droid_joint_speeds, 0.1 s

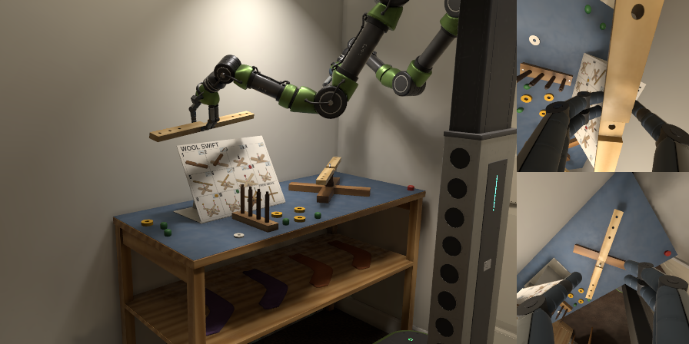R joints 7 33 89 42 -98 131, 667 -206 1221, 1 10 -99, -54 -84 -9, 60, tips 0 -39 145, 12 38 147, -12 38 147. L joints 41 21 92 28 -65 157, 588 567 1146, 28 -4 -96, 92 29 26, 34, tips 0 45 146, 12 -5 143, -12 -6 144. Torso joints 838. Base. Camera -816 1487 1351, 75 -62 -21, -64 -77 0

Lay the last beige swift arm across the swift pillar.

[0.05, -0.14, -0.02, 0.71, 0.05, -0.01, 0.53, 0.000, 0.000, 0.000, 0.000, 0.000, 0.000, 0.000, 0.000, 0.000, 0.09, -0.29, 0.22, 0.89, -0.05, -0.52, 0.85, 0.000, 0.000, 0.000, 0.000, 0.000, 0.000, 0.000, 0.000, 0.000, 0.000, 0.000, 0.000, 0.00]
